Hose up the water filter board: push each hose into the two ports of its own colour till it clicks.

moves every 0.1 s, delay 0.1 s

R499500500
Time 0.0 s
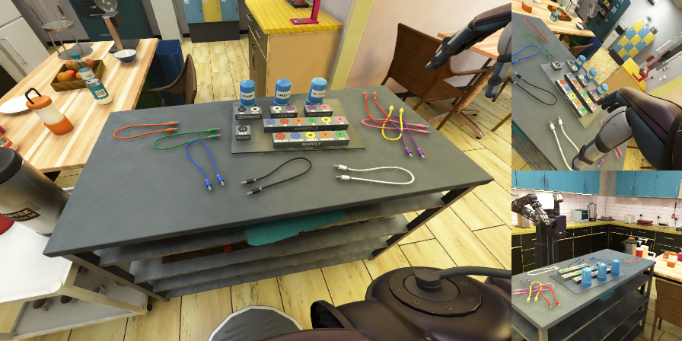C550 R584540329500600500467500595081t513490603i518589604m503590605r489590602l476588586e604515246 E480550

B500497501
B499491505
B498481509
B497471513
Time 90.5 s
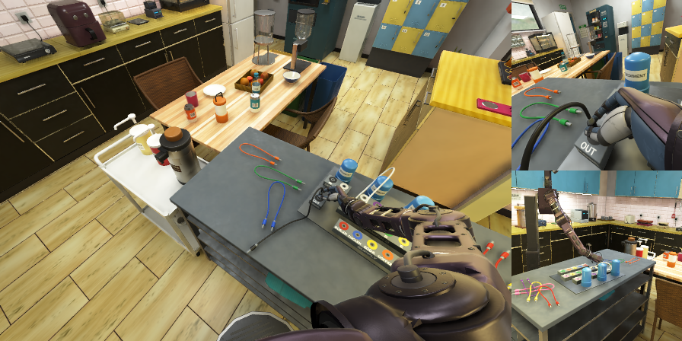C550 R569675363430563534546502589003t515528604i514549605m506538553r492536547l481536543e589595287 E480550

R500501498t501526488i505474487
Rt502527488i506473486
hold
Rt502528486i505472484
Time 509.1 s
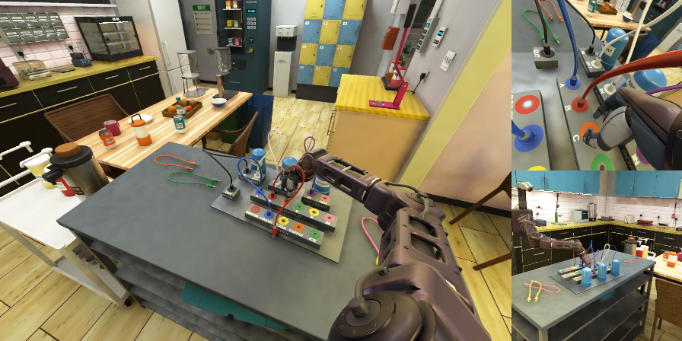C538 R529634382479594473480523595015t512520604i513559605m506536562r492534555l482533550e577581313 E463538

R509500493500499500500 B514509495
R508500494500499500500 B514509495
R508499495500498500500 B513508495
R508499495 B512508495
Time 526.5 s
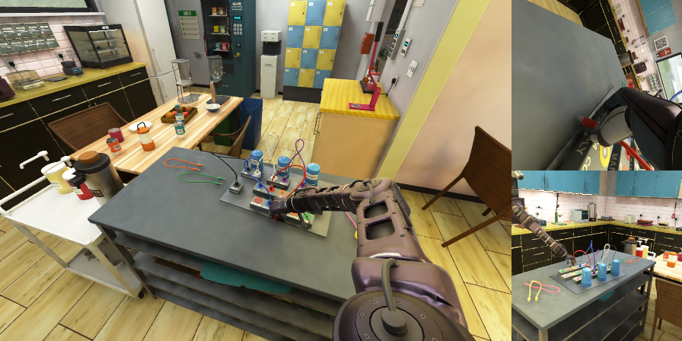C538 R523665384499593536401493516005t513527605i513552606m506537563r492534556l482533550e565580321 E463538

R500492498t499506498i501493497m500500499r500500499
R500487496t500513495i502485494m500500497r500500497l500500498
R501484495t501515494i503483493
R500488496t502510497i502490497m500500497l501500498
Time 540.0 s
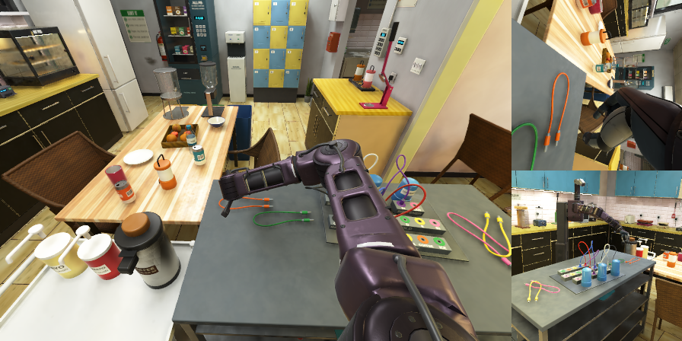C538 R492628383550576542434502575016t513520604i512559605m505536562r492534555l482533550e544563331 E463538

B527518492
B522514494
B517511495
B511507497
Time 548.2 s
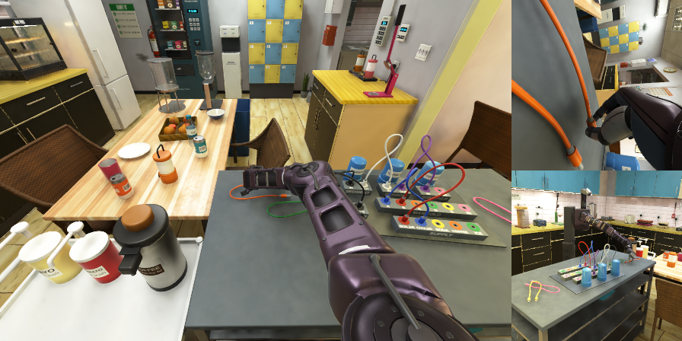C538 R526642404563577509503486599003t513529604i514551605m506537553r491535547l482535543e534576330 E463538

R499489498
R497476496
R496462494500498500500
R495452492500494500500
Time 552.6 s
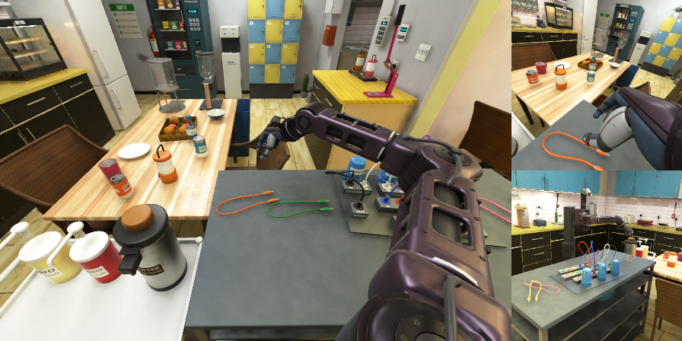C538 R507591384455588489476500597016t512519604i513560605m506536562r492534555l482533550e578557316 E463538

R504537512505500481500
R504538513505501482500i500499500
R505539512505501482500
R504536512505501481500e481505511
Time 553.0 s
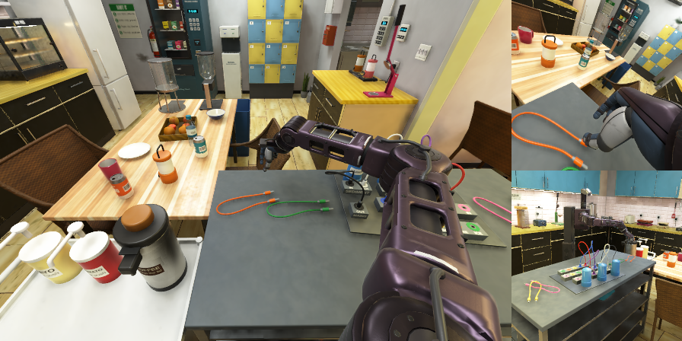C538 R510609391483599496476500597016t512519604i513559605m506536562r492534556l482533550e570560321 E463538

R503533511505501481500e479504511
R502529509505501482500
R502526507505500482500
R502522506505500481500
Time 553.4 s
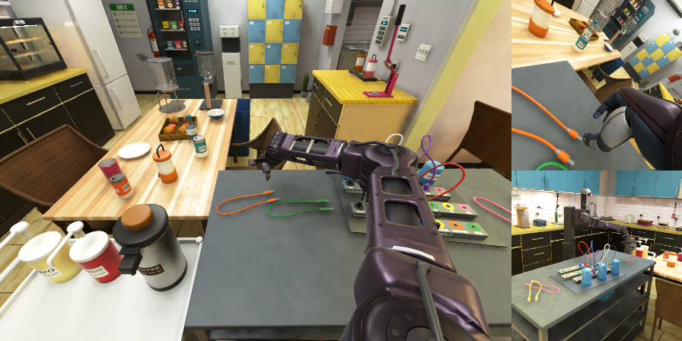C538 R512621395507600502477500597016t512519604i513559605m506536562r492534556l482533550e564562325 E463538

R501518505505501482500
R499514503504501482500
R499511502504501481500
R499510501505501481500
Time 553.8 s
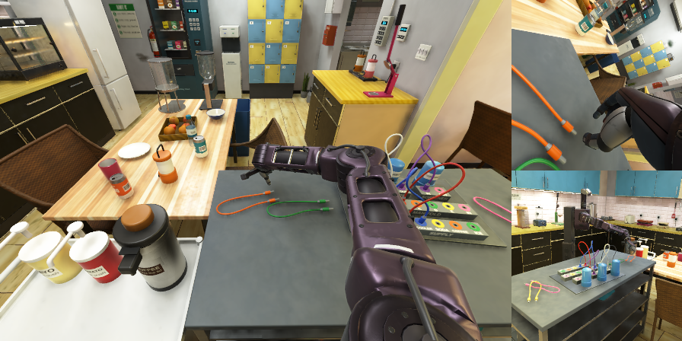C538 R514629398537593508478500598016t512519604i513559605m506536562r492534556l482533550e552565329 E463538

R499509501505500482500
R498509501504500482500
R498510500504501482500
R498513499504501483500
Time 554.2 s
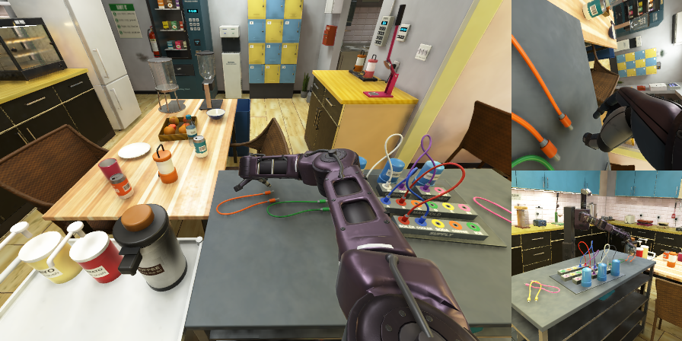C538 R514633399560579513479500598016t512519604i513559605m506536562r492534556l482533550e541569331 E463538

R499515499503500486500
R500515499502500491500e480510500
R500514499501500496500
R500509499
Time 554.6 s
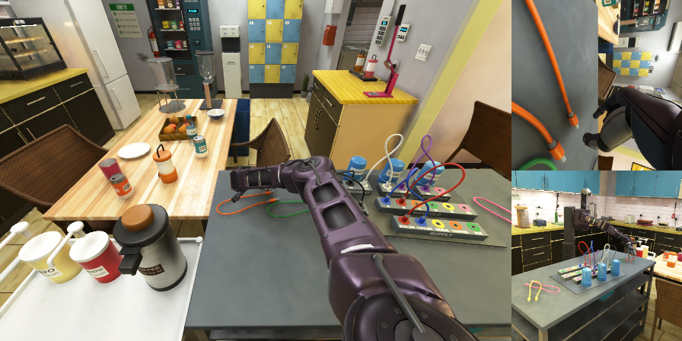C538 R514639399571569515479500598016t512519604i513559605m506536562r492534556l482533550e533574331 E463538

hold
hold
R500499499i500498500
R499502499500499502500t500502500i500496499
R498506498500497504500t501510498i501489497m500500498r500500498l500500498
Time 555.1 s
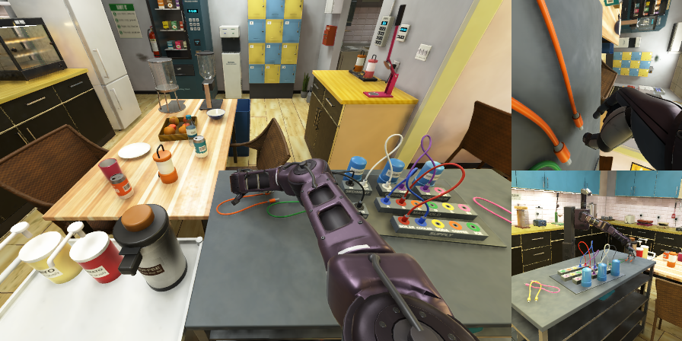C538 R514641399570569515479500598016t512519604i513558605m506536562r492534556l482533550e533575331 E463538

R499510498499496504500t500503500i500496499m499500500r500500499l500500499
R500512498499496504500t501510498i501491498m500500498r500500498l500500498
R500512498499497503500t500497501i499506502m500500501r500500501l500500501
R499509498
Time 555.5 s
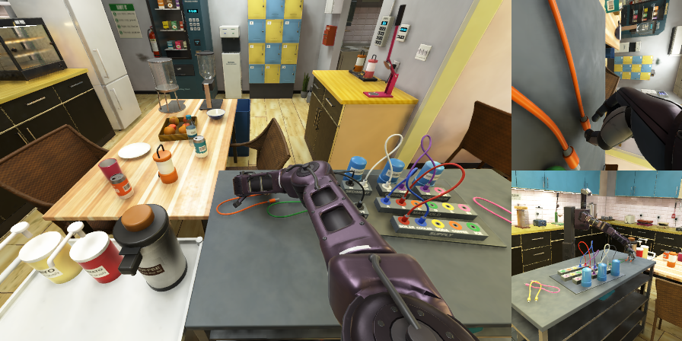C538 R514645399566573517475500597006t513525603i513551604m505536561r492534554l482533549e534576330 E463538

R499505498i499508502
Ri500503500
Rt500498501i500502500
hold
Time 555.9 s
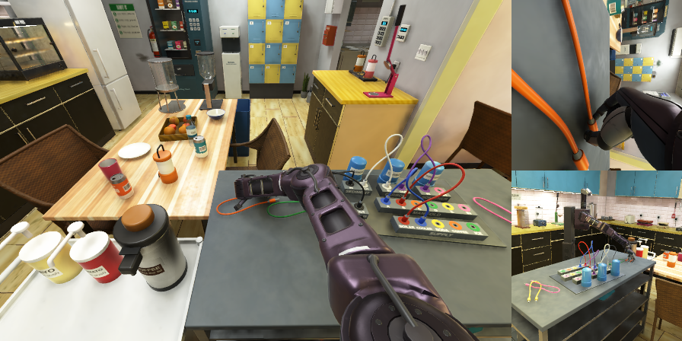C538 R514648399565574518473500596012t513522604i513557605m506536562r492534555l482533550e534577330 E463538

Rt500505500i500496500
hold
Rt500506500i500495500
Rt501505500i501495500
R501499498i501494500
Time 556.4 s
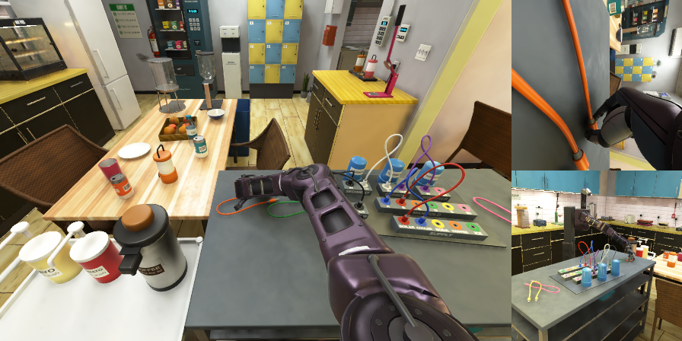C538 R514648399565574518473500596007t512526604i513555605m506536562r492534555l482533550e534577330 E463538

R501496498t501505500i501494500
R500492499t500503499i500495499
R499486499t501510496i502490496m500500499r500500499l500500499
R499483498t501512496i502489496m500500497r500500497l501500498
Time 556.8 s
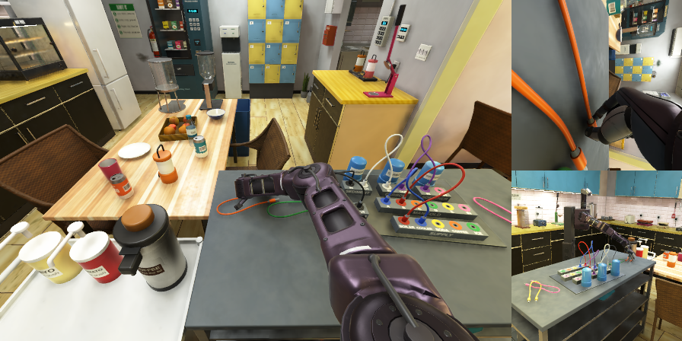C538 R514646399565574518473500596003t513528605i513552606m506536562r492534555l482533550e535576330 E463538

R500487499t500510497i501492497
Rm500500497l501500498
Rm500500497r500500498l501500498
Rt501509497r500500498
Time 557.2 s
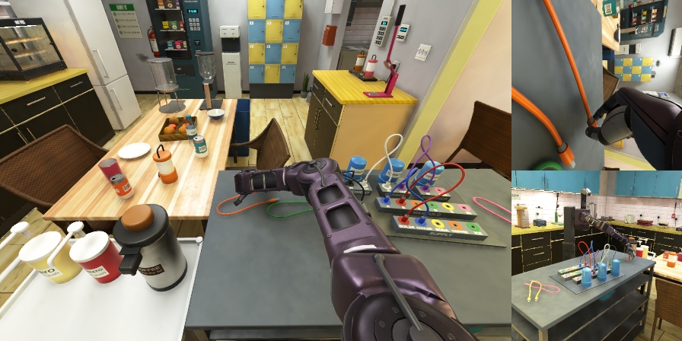C538 R514642399565574518473500596002t512529604i513551605m506536559r492534553l483533548e537574331 E463538

Rt502510497i502490497m500500497r500500498l500500498
Rt502512496i502488496r500500498l500500498
Rm500500497r500500498
Rt501513496i502487496r500500498l500500498
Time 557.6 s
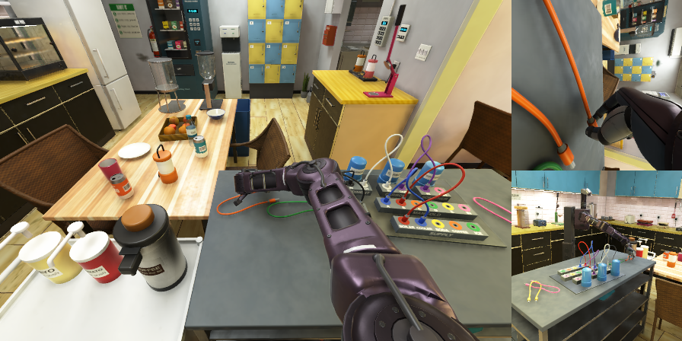C538 R514642399565574518473500596002t513529604i513551605m506537556r492534551l483533546e537574331 E463538

R500497498
R499485497m500501499r500501498l500501499
R498471495
R497459493500500502500e514476503
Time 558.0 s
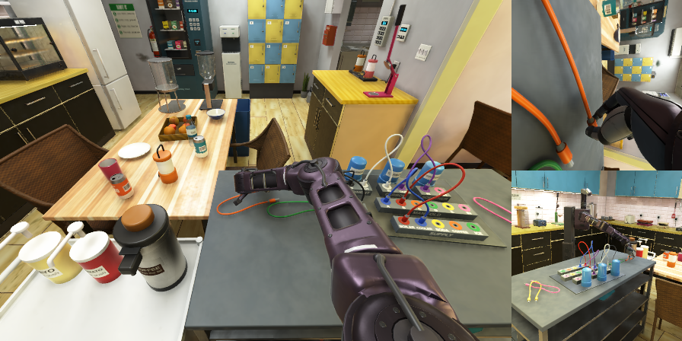C538 R514640398565574518473500596002t513529604i513551606m506537554r492534548l482533544e538573331 E463538

R496455492499499504500
R497461493497499510500t501516494i502484494m500500499r499501499l500501499
R499472495495500515500t502518492i503482492
R501478497494500518500t502521491i504479491
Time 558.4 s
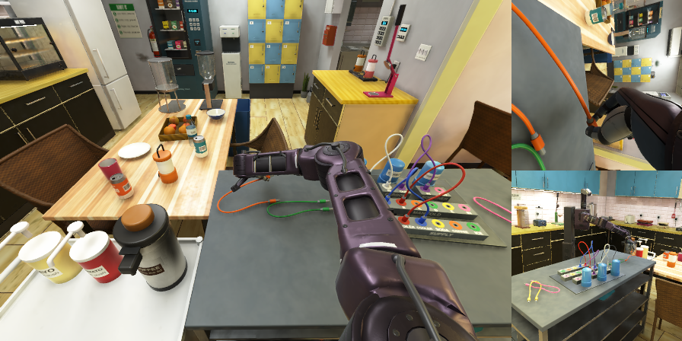C538 R512623396559579517472500596002t513529604i513551606m506538553r492535547l482534543e546563331 E463538

R501479497495500518500t501513495i502486495r500501499
R500479496495499519500t501512496i502488496r500501500
R499478496494499519500
R500479496494500518500
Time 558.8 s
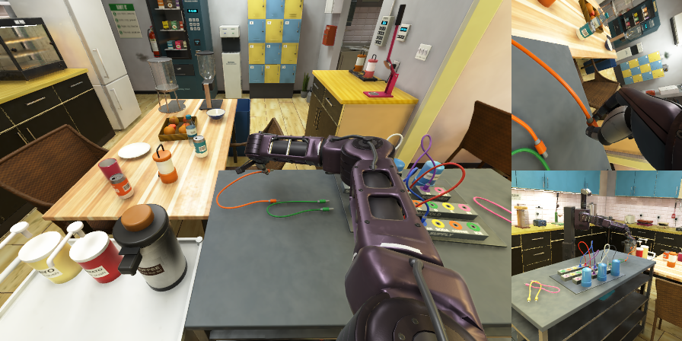C538 R511615395536593511472500596002t513529604i513551605m506537552r492536547l482535543e556559328 E463538

R500480496494500518500
R501479497494500519500
R501479497494499519500
R500480496495499518500
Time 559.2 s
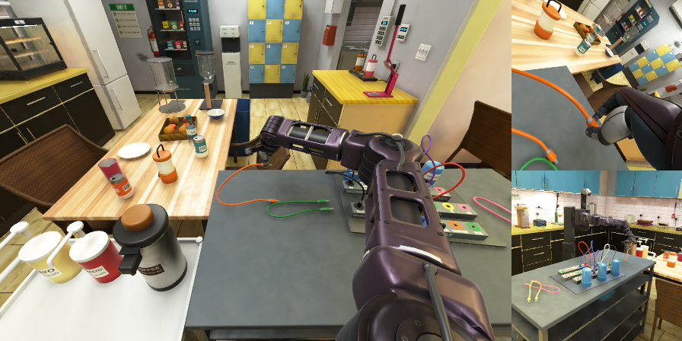C538 R511606393509600502471500596002t512529604i513551606m506537552r492536547l482535543e564558325 E463538

R500481496495500518500
R500481497494500518500
R500481497494499519500
R500481496494499519500
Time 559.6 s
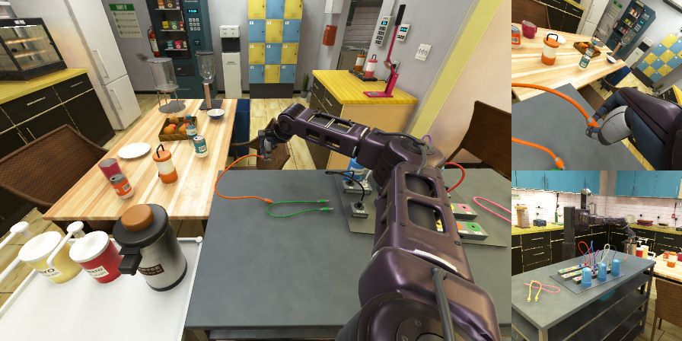C538 R510598392482598495471500596002t512529604i513551606m506537552r492536547l482535543e570557322 E463538

R500481496494500518500
R499481496494500518500e507498495
R500481496494499519500e506499495
R500481496494499519500t503513496e506501496
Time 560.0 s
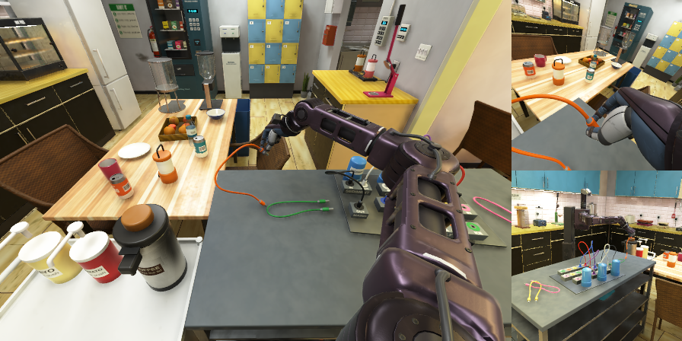C538 R509590391457589486470500595002t512529604i513551606m506537552r492536547l482535543e573557319 E463538

R499482495493500518500e505502496
R499482495494500518500
R497482494494499518500
R491481484496499512500
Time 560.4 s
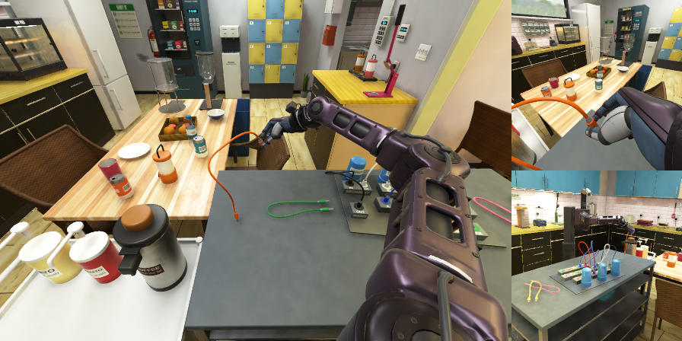C538 R508582389435573479469500595002t513529604i513551606m506537552r492536547l482535543e576558317 E463538

R484481473498499506500
R476487461499498503500
R473495455t502516494i502485494
R475499459500499500500t503519493i503482493
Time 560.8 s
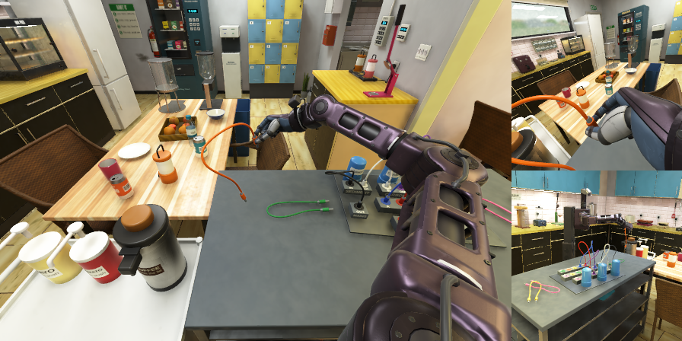C538 R502575379427563475467500595002t513529604i513551606m506537552r492536547l482535543e580557314 E463538

R480500468t504521491i504480491
R488499482499499500500t503519492i503482492
Rt503513496i502488496
R499500499500499500500
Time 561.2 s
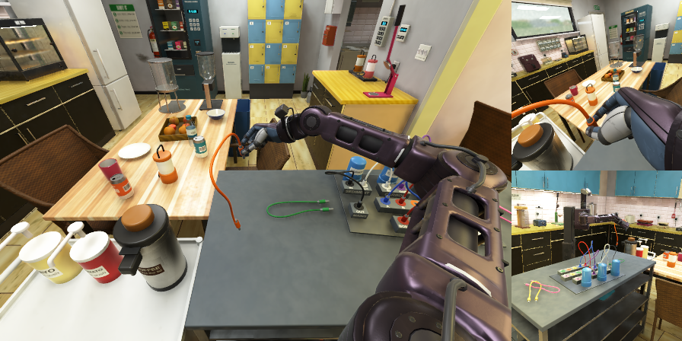C538 R494575367427563474467500594002t513529604i513550605m506537552r492536547l482535543e584557311 E463538

hold
hold
hold
hold
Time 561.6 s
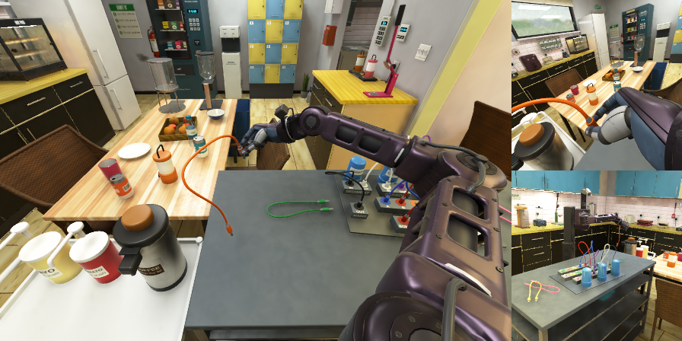C538 R494575366427563474466500594002t513529605i513551605m506537552r492536547l482535543e583557311 E463538

hold
R498500499
hold
hold
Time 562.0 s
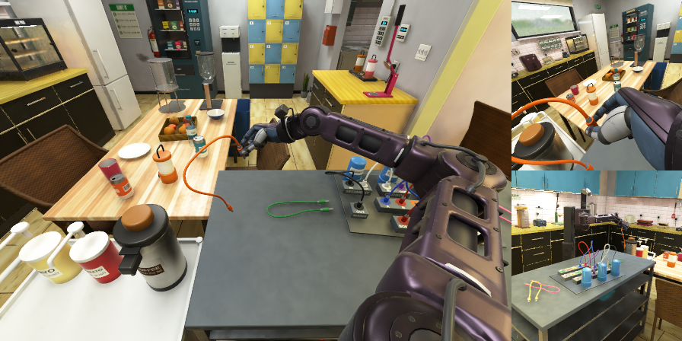C538 R494575366427563474466500594002t513529605i513551605m506537552r492536547l482535543e583557311 E463538

hold
hold
hold
hold
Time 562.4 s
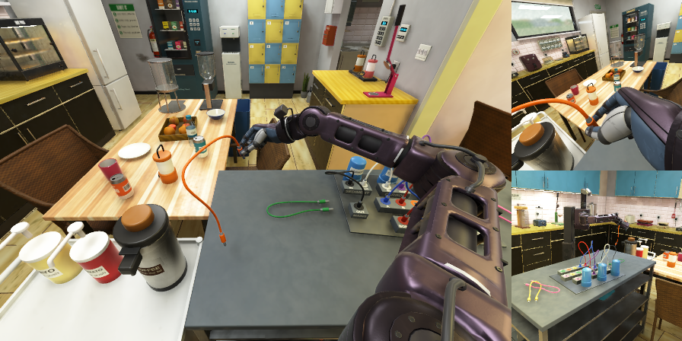C538 R493575366427563474466500594002t513529605i513551605m506537552r492536547l482535543e583557312 E463538

hold
hold
hold
hold
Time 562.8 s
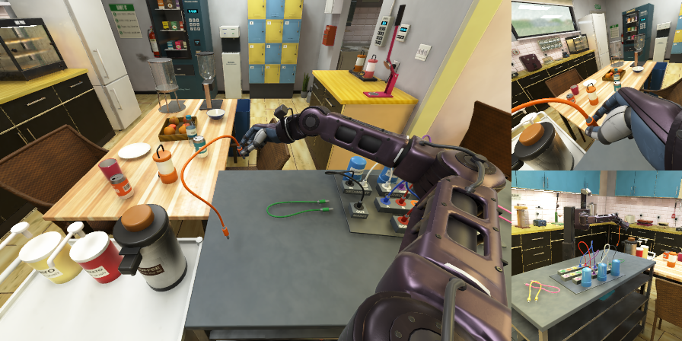C538 R493575366427563474466500594002t513529605i513551605m506537552r492536547l482535543e583557312 E463538

hold
hold
hold
hold
